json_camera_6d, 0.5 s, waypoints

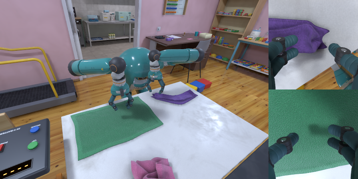R -66 91 674, 2 82 57, 95 -20 26, 46, tips 0 -32 146, 12 31 147, -12 31 147. L 141 7 852, 10 86 50, -92 -11 37, 48, tips 0 33 145, 12 -32 147, -12 -32 147. Base. Camera 1279, 3 -83 -55
{"right": {"position": [-0.066, 0.091, 0.674], "rotation": [-0.324, -0.529, 0.784, 0.946, -0.200, 0.256], "gripper": 0.046, "thumb": [0.000, -0.032, 0.146], "index": [0.012, 0.031, 0.147], "middle": [-0.012, 0.031, 0.147]}, "left": {"position": [0.141, 0.007, 0.852], "rotation": [-0.375, 0.502, -0.779, -0.921, -0.109, 0.373], "gripper": 0.048, "thumb": [0.000, 0.033, 0.145], "index": [0.012, -0.032, 0.147], "middle": [-0.012, -0.032, 0.147]}, "base": [0.000, 0.000, 0.000]}

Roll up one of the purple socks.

{"right": {"position": [-0.065, 0.091, 0.674], "rotation": [-0.324, -0.529, 0.784, 0.946, -0.199, 0.256], "gripper": 0.047, "thumb": [0.000, -0.032, 0.146], "index": [0.012, 0.031, 0.147], "middle": [-0.012, 0.032, 0.147]}, "left": {"position": [0.141, 0.028, 0.866], "rotation": [-0.318, 0.513, -0.797, -0.942, -0.079, 0.325], "gripper": 0.038, "thumb": [0.000, 0.028, 0.145], "index": [0.012, -0.027, 0.147], "middle": [-0.012, -0.027, 0.147]}, "base": [0.000, 0.000, 0.000]}
